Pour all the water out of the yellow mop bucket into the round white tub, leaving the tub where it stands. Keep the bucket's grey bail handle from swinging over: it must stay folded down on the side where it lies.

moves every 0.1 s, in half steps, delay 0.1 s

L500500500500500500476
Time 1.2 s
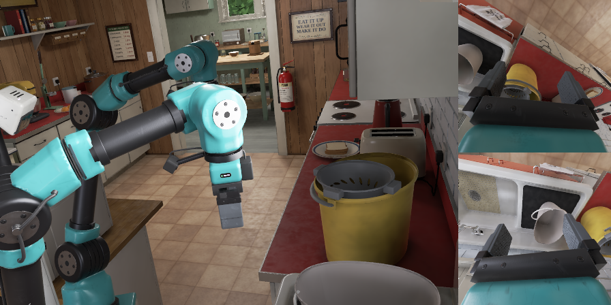C520 R489595426500600501496499600094 L476588549500600500497500600094

L508500497501500497500
L520502494
L544506487502502492500
L572510479505504485500
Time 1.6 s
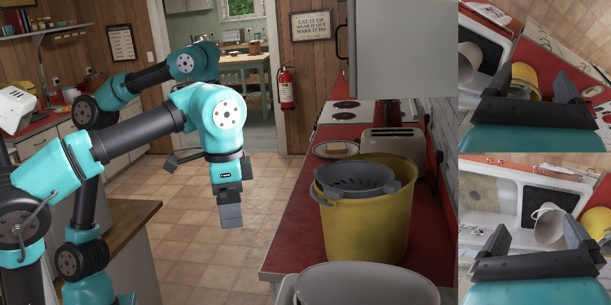C520 R489595426500600500497500600094 L483589547505600502498499600070

L592512470509506480500
L607516463509508478500
L613518458511510476500
L613520458511510476500
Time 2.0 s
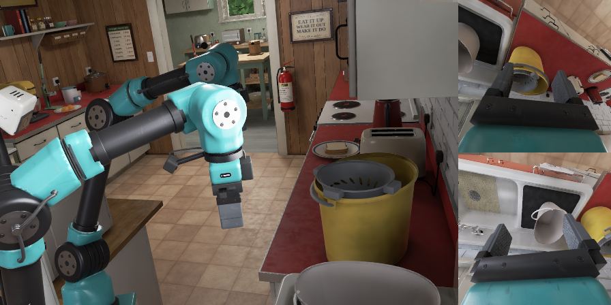C520 R489595426500600500497500600094 L503591540519598507503492600070

L612524453511510476500
L609528452511512479500
L606534447511512479500
L602538448512512481500
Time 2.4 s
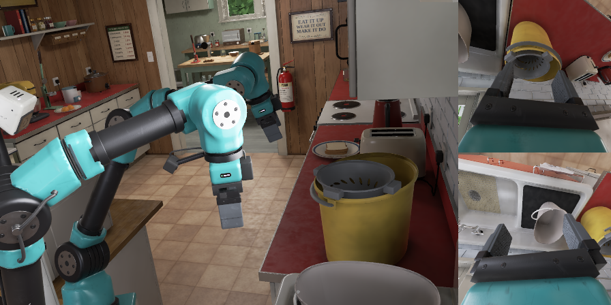C520 R489595426500600500497500600094 L530599528536592514510482598070

L599544443513512483500
L597552439513512483500
L589556439512512485500
L582566439510512489500
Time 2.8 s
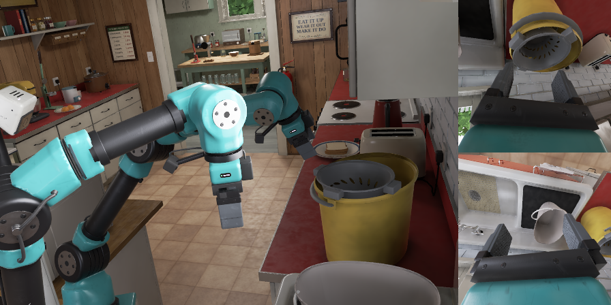C520 R489595426500600500497500600094 L548609517546587518516472595070

L566568444507510493500
L554568450508508497500
L535554462
L520538476503502501500
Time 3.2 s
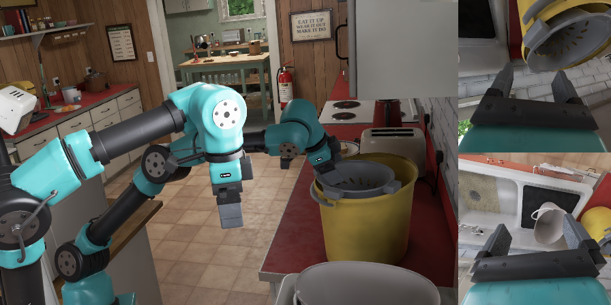C520 R489595426500600500497500600094 L561624506549585519521467592070

L508518490
hold
hold
hold
L502500499
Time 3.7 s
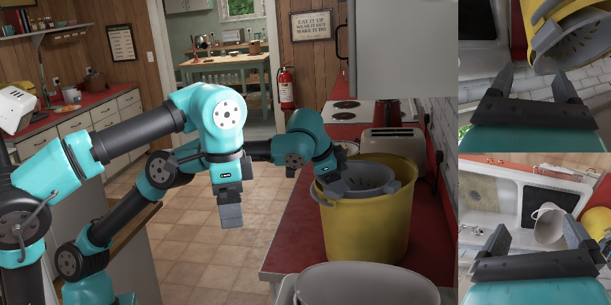C520 R489595426500600500497500600094 L561625505549585520521467592070

L505508497
L511516498
L517528501
L524538504
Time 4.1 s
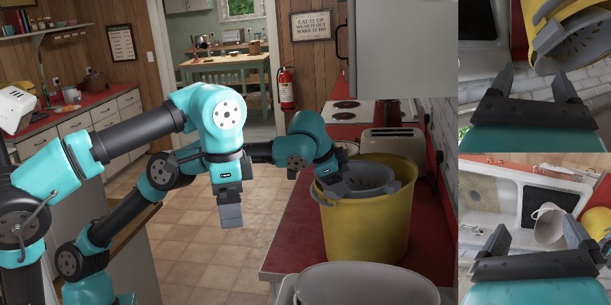C520 R489595426500600500497500600094 L563628505549585520521467592070

L529548508499502498500
L531550511
L528544511
L523538507
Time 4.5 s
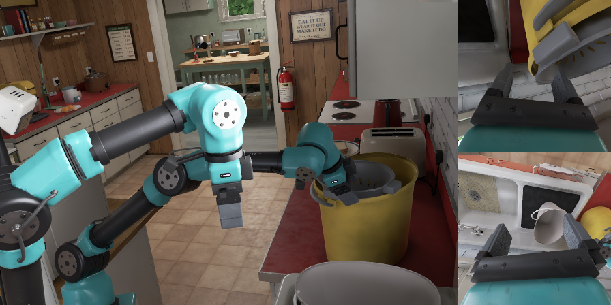C520 R490595426500600501497500600094 L569638507550585519522467592070

L516526507
L510520505
L506508501
hold
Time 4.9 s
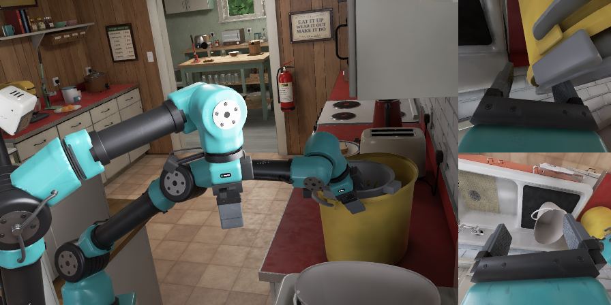C520 R489595426500600500497500600094 L572643508550585519522467592070

hold
L500500500500500500460
L500500500500500500460
L500500500500500500460
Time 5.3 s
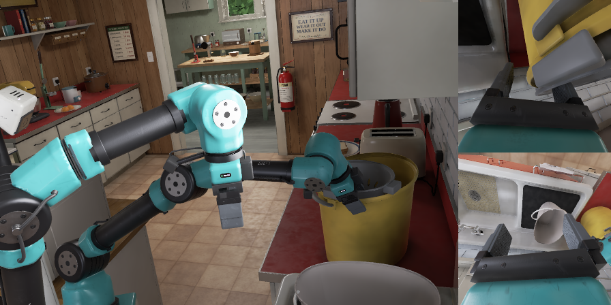C520 R489595426500600501497500600094 L572643508550585519522467592059

L500500500500500500460
L500500500500500500460
L500500500500500500460
L498502497
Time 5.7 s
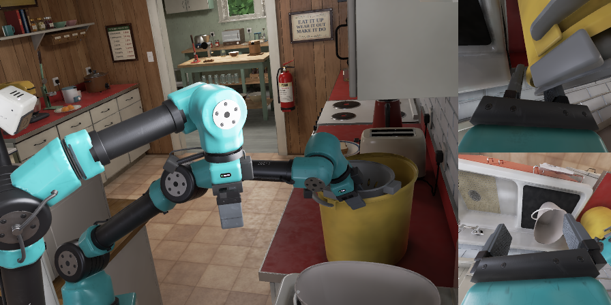C520 R489595426500600500496500600094 L572643508550585518522467592033

hold
R501500502500500500460
R506500506500502500460 L496502500502500499500
R513500513502504499461 L489502502503504498500
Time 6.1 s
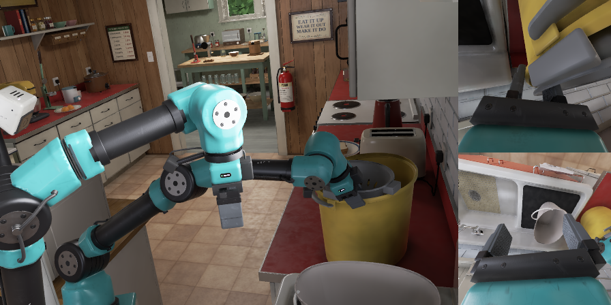C520 R490595426500600501497499600084 L572643508550585517522468592032

R523502526502506496500 L481502507503508498500
R533502538502510496500 L471500514504512500500
R542504552503512498500 L462500522503518498500
R546506558505514497500 L450500526503522498500
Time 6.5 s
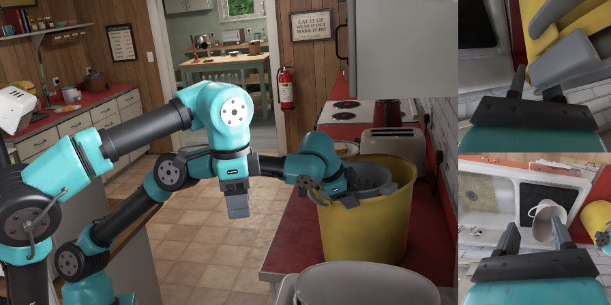C520 R496595433502600502503498600050 L567643509551585512531469590032

R547506560504514495500 L443500533504526500500
R546508561504514495500 L441500537506528499500
R545510564505514497500 L441500542505530497500
R544510562505512497500 L443500541503530498500
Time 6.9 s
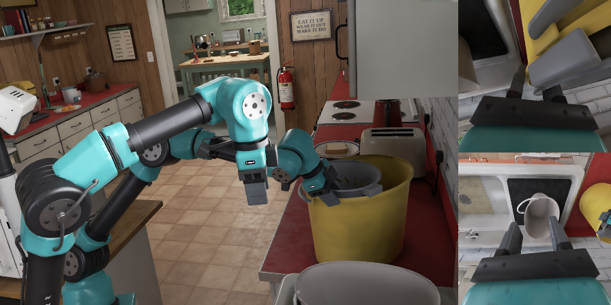C520 R506597446505600505514494599050 L555643515552585501549469581033

R542512563505512497500 L444500542503530498500
R539514565505514497500 L446500546504530495500
R536514565505514497500 L449500546504530495500
R538516564505512497500 L453500549504528495500
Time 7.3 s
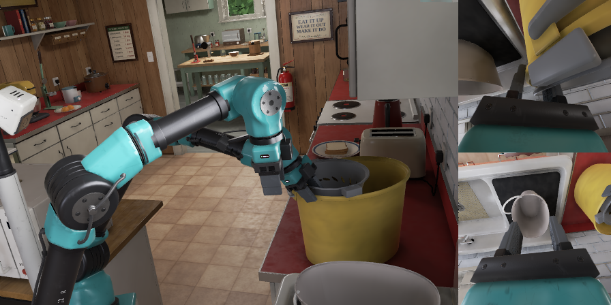C520 R515600462508599509525490596050 L541643525551585486570469564032

R535518563505512497500 L455500549504528495500
R534520569506512499500 L458500553502528496500
R533522567506512499500 L458500553502528496500
R530524564504510500500 L462500552503528493500
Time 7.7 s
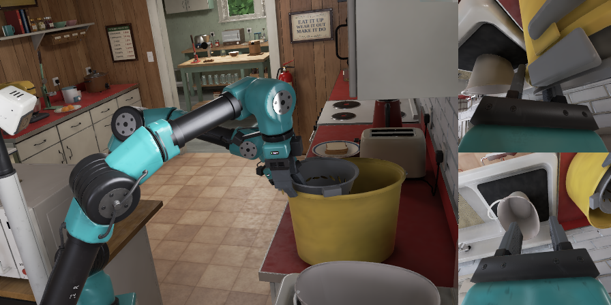C520 R522604475510599511532486594050 L532643533546585476582469549032

R529524565504510500500 L463500554503528493500
R528528567504512500500 L467500556501530494500
R527530566504510500500 L469500555501530494500
R525530562504510500500 L473500555501528494500
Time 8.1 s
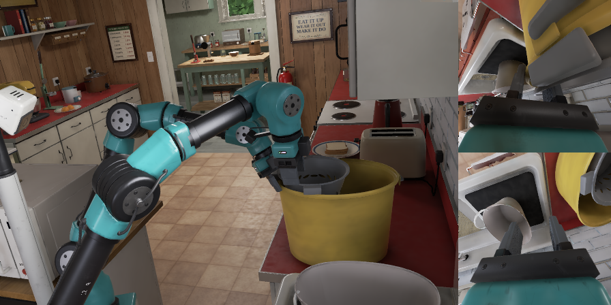C520 R528610490511598514540483590050 L524643544540585465591469527032

R522532562503510501500 L476500553501528494500
R521536563503508501500 L479500553501528494500
R521540563503508501500 L480500555501530494500
R518542559503506501500 L482500554499530494500
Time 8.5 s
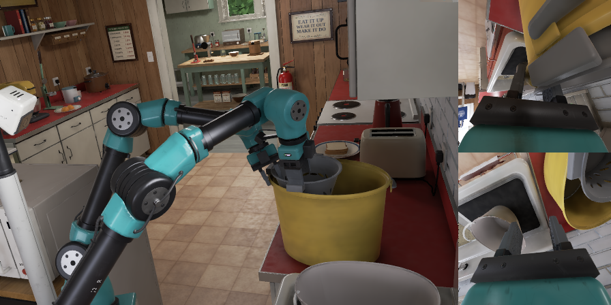C520 R533618505511598515547481586050 L518643556529585457595469502032

R517546558501506502500 L486500549499528494500
R517548553499504503500 L490500544499524494500
R515548547499502503500 L495500536499520494500
R512542537499502503500 L496500528499514494500
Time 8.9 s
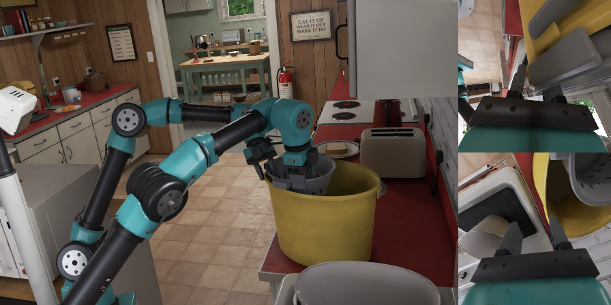C520 R536627516510598515550482585050 L515643565520585452594469485032

R508530524 L497500518499508494500
R504520514498500501500 L500500514500506496500
R503508505
hold
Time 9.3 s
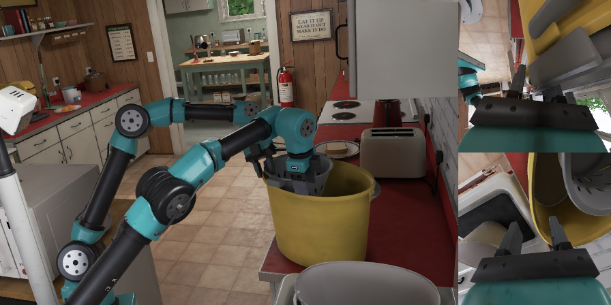C520 R538633521509599514551483585050 L514643568517585450592469478032

hold
hold
R499508498 L501500502500500496524
R497520499 L501500502501498494500
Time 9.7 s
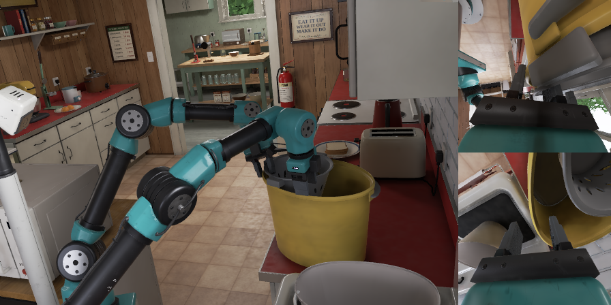C520 R538634521509599514551483585050 L514643568517585450592469478035

R499534503 L502502503510496494500
R500542504 L504506502522494493500
R503552505 L505510504529490494500
R504556507 L503514505532488494500
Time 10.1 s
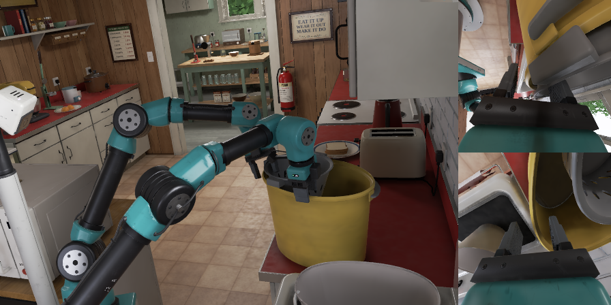C520 R538641521509599514551483585050 L515644569522589461592467478056

R505554508501502502500 L505516504533488493500
R504544507 L507516503533490493500
R503532505 L507516503527492495500
R502522503 L504514502521494496500
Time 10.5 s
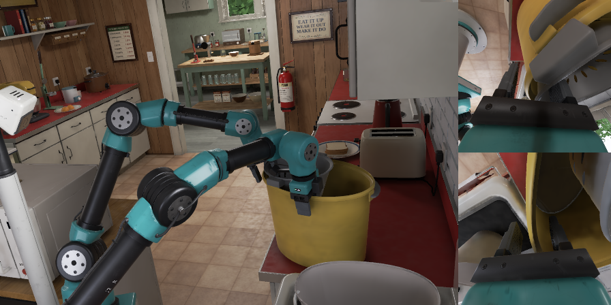C520 R539653523508599514552484584050 L516648570529595487592469477056

L501508502
hold
L500500500500498500500
R500500500500500500460 L500500500500498500460
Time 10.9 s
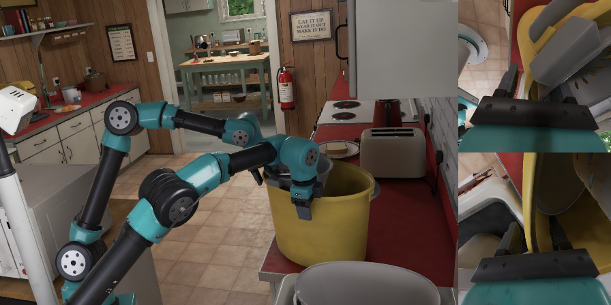C520 R539654523508599514552483584050 L517649570530595492592469478056

R500500500500500500460 L500500500500500500460
R500500500500500500460 L500500500500500500460
R500500500500500500462 L500500500500500500460
hold
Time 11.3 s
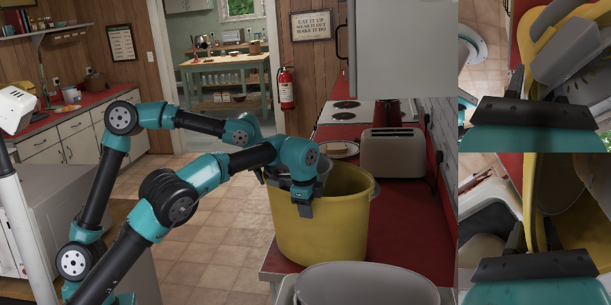C520 R539654523508599514552483584019 L517649570530595493592469478032

hold
hold
hold
R501500497500502500500
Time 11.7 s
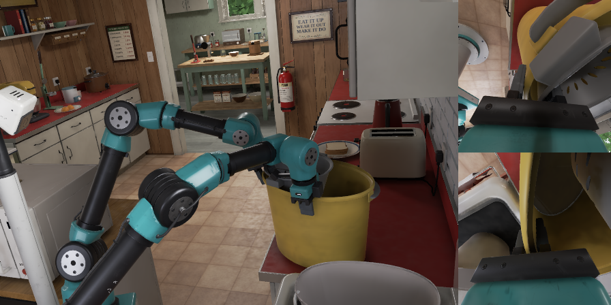C520 R539654523509599514551483585009 L517649570529595493592470477031

R501496497 L498496501
R501490497 L498490501
R501480497 L498478501
R501470497 L500468500
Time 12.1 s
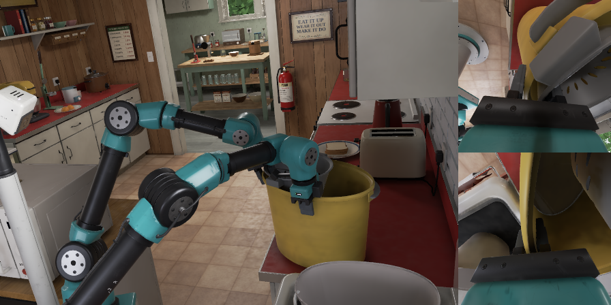C520 R539653523508599514550484585009 L516648570528596492593471477031

R501462494 L500460500
R501460494 L500458500
R503466498 L500464500
R503476498 L498466501
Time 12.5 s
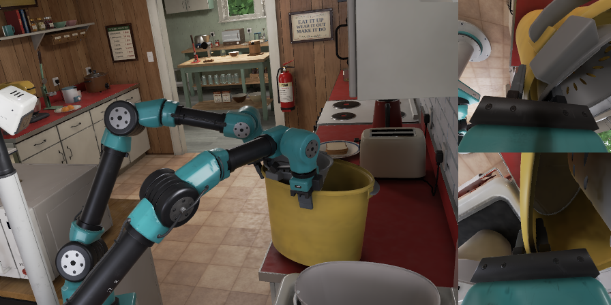C520 R539646523506599514551485585009 L516641569527596493593472478032

R503486498 L498474501
hold
L501490502
hold
